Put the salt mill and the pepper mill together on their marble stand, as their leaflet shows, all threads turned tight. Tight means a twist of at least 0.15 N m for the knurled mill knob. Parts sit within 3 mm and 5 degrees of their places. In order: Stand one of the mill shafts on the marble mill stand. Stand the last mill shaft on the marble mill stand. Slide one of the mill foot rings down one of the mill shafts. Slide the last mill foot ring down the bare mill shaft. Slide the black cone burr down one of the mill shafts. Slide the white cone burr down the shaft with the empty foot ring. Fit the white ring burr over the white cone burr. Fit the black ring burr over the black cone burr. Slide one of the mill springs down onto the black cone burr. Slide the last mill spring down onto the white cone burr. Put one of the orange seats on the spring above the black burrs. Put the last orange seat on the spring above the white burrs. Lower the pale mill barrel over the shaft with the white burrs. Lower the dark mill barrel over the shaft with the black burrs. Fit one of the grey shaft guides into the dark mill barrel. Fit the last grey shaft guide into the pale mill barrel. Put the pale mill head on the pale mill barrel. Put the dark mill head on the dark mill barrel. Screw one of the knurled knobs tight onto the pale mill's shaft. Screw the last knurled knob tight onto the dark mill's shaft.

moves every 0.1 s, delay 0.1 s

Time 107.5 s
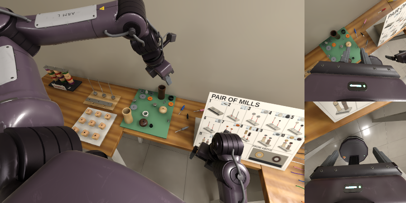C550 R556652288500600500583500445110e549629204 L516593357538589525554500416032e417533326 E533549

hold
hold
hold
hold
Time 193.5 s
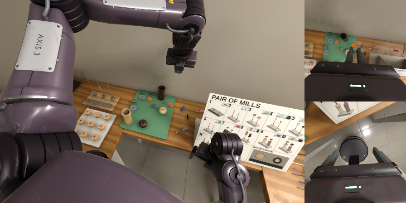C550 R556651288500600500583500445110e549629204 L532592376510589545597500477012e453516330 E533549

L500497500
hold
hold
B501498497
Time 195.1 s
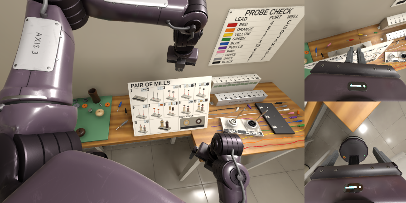C550 R556651288500600500583500445110e549629203 L532591376510589545597500477012e453516329 E533549

B515457425
B514459429
B513462434
B511467441
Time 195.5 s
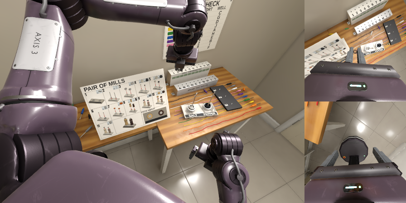C550 R555651288500600500583500445110e548629203 L531591376510589545597500477012e453516329 E533549

B510471449
B509476457
B507481467
B505487477
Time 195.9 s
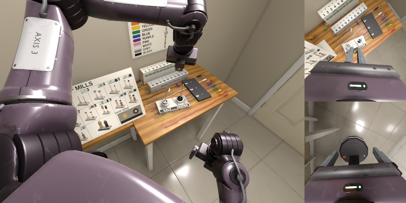C550 R555651288500600500583500445110e548629204 L531591376510589545597500477012e453516330 E533549

B502494488
hold
hold
hold
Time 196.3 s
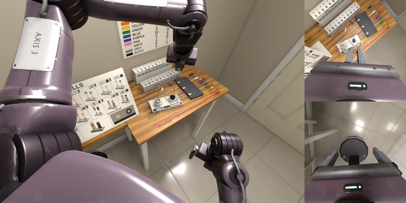C550 R555651288500600500583500445110e549629204 L531591376510589545597500477012e453516330 E533549

hold
hold
hold
hold
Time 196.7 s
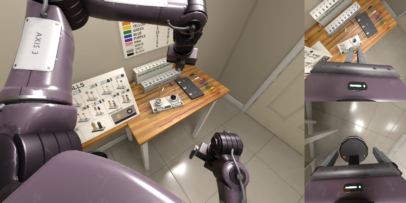C550 R556651288500600500583500445110e549629204 L532591376510589545597500477012e453517330 E533549

hold
hold
hold
L501505502
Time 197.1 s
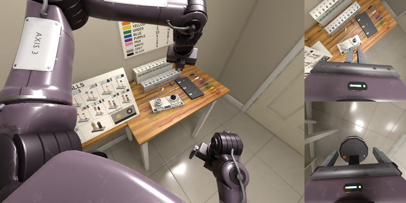C550 R556651288500600500583500445110e549629204 L532591376510589545597500477012e454517330 E533549

L502512505
L502523511500499500500
L503532516
L504539520500499500500
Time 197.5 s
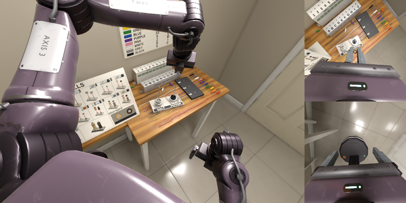C550 R556651288500600500583500445110e549629204 L533601382510589545598500478012e457521332 E533549

L505540521500498500500
L504537519e514526509
L503531515e511525508
L502523510501499499500
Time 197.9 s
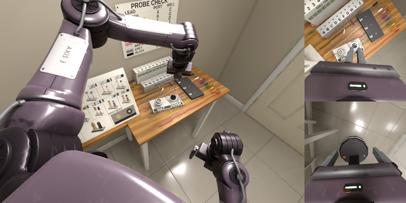C550 R555651288500600500583500445110e549629203 L534618390509589544598500480012e462532336 E533549

L501515506
L500508502
L501504500500500500500
L501502499
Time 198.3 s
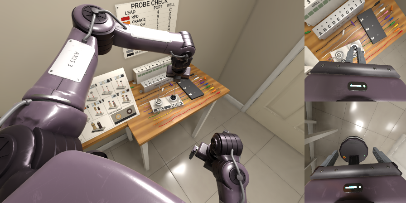C550 R555651288500600500583500445110e549629203 L535623393509589545598500481012e464535337 E533549

hold
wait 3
L500499499
L501500501
L501501503
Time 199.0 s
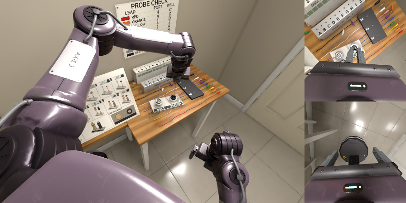C550 R555651288500600500583500445110e549629203 L535624393509589545598500481012e464535337 E533549

L501501503
L501501503
L501502503
L500503502
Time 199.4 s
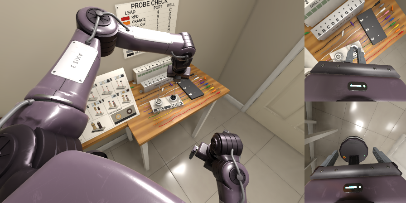C550 R555651288500600500583500445110e549629203 L536625395509589545598500481012e465536337 E533549

L500504500
L500504499
L500503499
L500502499
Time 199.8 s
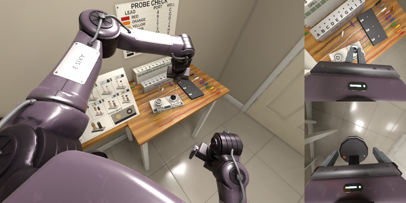C550 R555651288500600500583500445110e549629203 L536627396509589545598500481012e466538337 E533549

L500500498
hold
hold
hold
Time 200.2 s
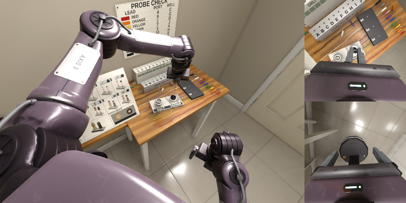C550 R555651288500600500583500445110e549629203 L536627395509589545598500481012e466538337 E533549

L500506499
L500516499
L500529498e505523503
L500538498e507528503
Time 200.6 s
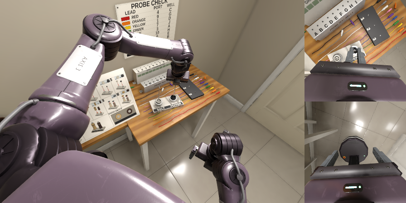C550 R555651288500600500583500445110e549629204 L536635396509589545598500481012e467543338 E533549

L499542499e510526501
L500539499e511526501
L500532498e510521500
L500522498
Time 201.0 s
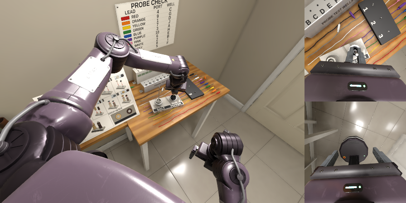C550 R555651288500600500583500445110e549629203 L536652396509589545598500481012e470553338 E533549

L500513498
L499507498500500500512
hold
L500500499
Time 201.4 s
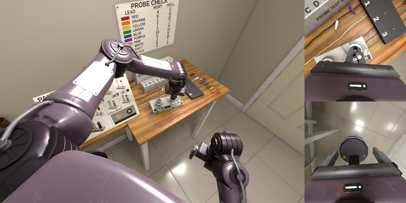C550 R555651288500600500583500445110e549629203 L536656395509589545598500481012e471555338 E533549

hold
hold
hold
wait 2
L499492494
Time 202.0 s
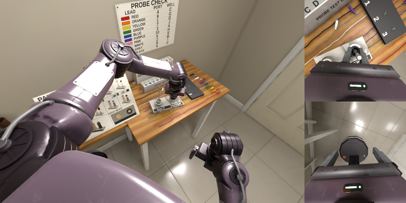C550 R555651288500600500583500445110e549629203 L536656395509589544598500481024e471555338 E533549

L498485488
L496473482500499500500
L494462479500498500500
L492452484500496500500
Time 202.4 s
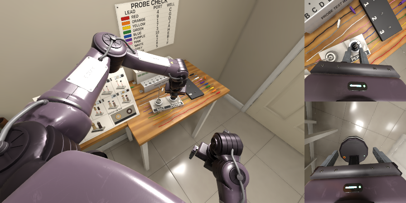C550 R555651288500600500583500445110e549629203 L534645389508589545598500482024e465548338 E533549

L491448490500493501500
L491446494500492501500
L491446496500491500500e495473495
L490445496499491500500
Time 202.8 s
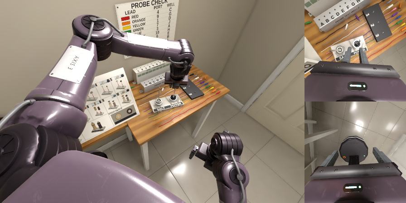C550 R555651288500600500583500445110e549629204 L530622386504589546600499493024e460537337 E533549

L490445495499492501500e500472492
L491449495500492501500e503470490
L493454495500493501500e506467487
L494464496500494501500e507471487
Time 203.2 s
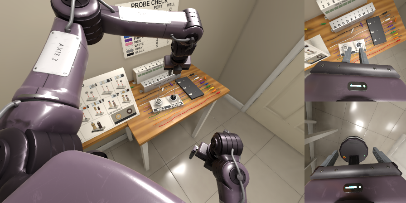C550 R556651288500600500583500445110e549629204 L526600385498589545600500505024e459523333 E533549

L496474497500496500500e506478489
L497484498500497500500e505486492
L498490499e505492495
Le504496498
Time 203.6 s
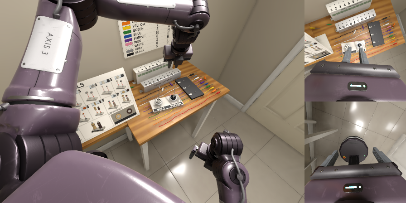C550 R556651288500600500583500445110e549629204 L525592385496589545600500510024e460516329 E533549

hold
hold
hold
hold
B499503506
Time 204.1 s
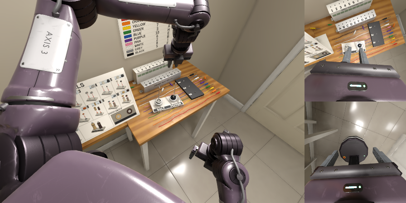C550 R556651288500600500583500445110e549629204 L525592385496589545600500510024e460515329 E533549

B496509515
B493515526
B491521537
B489526547
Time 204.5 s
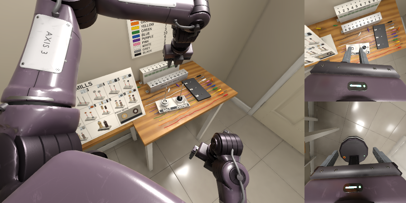C550 R555652288500600500583500445110e548629204 L524592384495589545600501510024e458515329 E533549

B486531555
B483534562
B482537568
B481540573
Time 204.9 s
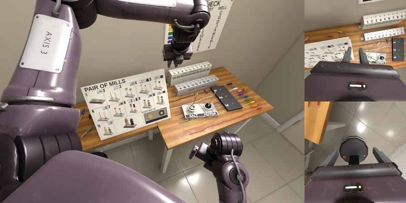C550 R555651288500600500583500445110e549629203 L524593384495589545600500510024e459515329 E533549

B480542576
B479542578
B479542578
B479541576
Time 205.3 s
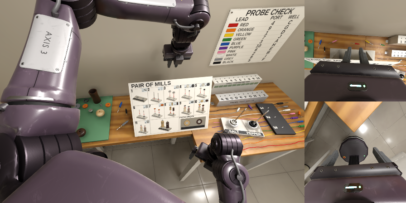C550 R555651288500600500583500445110e549629203 L525593384496589545600500510024e460515328 E533549

B481539572
B482536567
B484533561
B486530554
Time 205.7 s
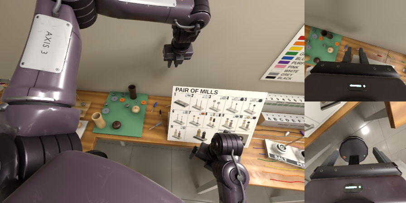C550 R556651288500600500583500445110e550629203 L525593384496589545600500510024e461515328 E533549

B489525545
B491520535
B494514525
B497508514
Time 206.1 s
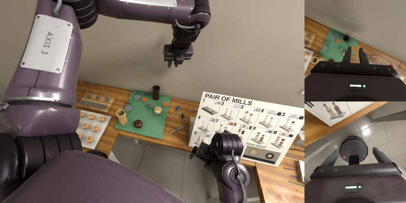C550 R556651288500600500583499445110e550629203 L526593384496589545600500509024e462515329 E533549

hold
hold
hold
hold
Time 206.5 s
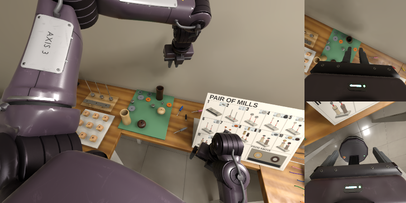C550 R556652288500600500583500445110e549629204 L525593384495589545600500509024e460515329 E533549

hold
hold
hold
hold
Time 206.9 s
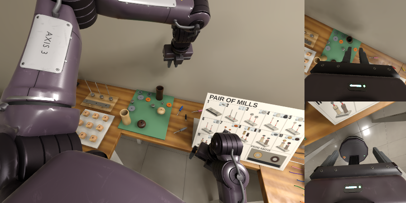C550 R556651288500600500583500445110e549629204 L525592385496589545600500510024e460515329 E533549

hold
L499506499500499500500
L497515500500498500500
L496527501500496500500
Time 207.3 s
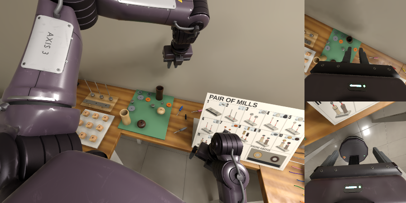C550 R556651288500600500583500445110e549629204 L524596385495589545599500511024e460517330 E533549

L496538502500494500500
L495546502500494500500
L494549502501493500500
L493549502501493500500e513524508
